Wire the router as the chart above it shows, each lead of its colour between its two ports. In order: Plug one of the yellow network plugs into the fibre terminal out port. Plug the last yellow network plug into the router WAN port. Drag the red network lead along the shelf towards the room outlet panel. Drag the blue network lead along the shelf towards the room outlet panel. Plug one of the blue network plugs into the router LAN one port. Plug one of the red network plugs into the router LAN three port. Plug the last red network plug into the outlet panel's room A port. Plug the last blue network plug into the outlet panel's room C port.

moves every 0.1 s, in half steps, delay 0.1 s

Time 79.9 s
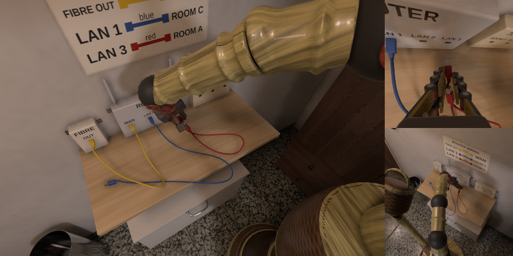C550 R488635382512590543584468543014e557519306

R492496529
R494496508
R495494504
R497498508
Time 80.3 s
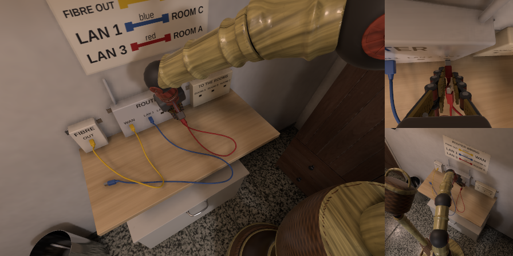C550 R486635386509591541585472544014e557520308

R499502512
R499502512
R496496512
hold
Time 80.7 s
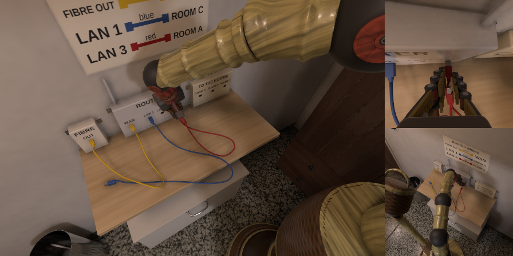C550 R485636387509591540585472544014e555521310

hold
hold
R503498502
R508498496
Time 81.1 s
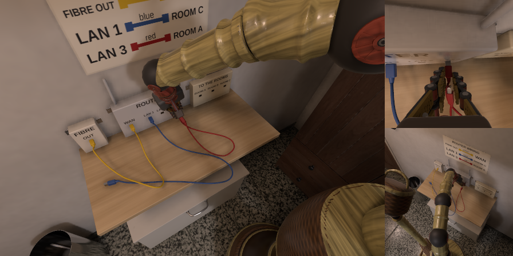C550 R485636387509591540585472544014e555521310

R514498483
R520498472500500500500
R521496471
R516492474
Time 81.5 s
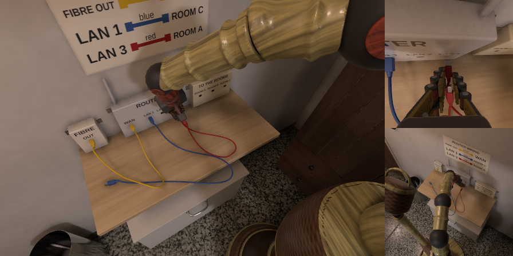C550 R488636384508591541585472544014e558519307

R509494484
Re500516500
hold
hold
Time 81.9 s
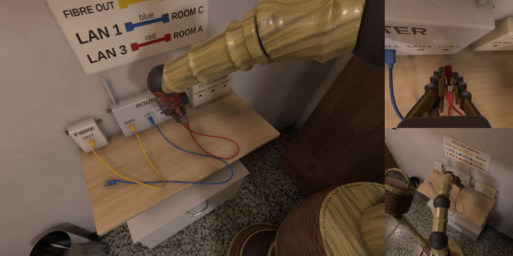C550 R489636382508591541585472544014e559519306

hold
hold
hold
R503496500499500502500
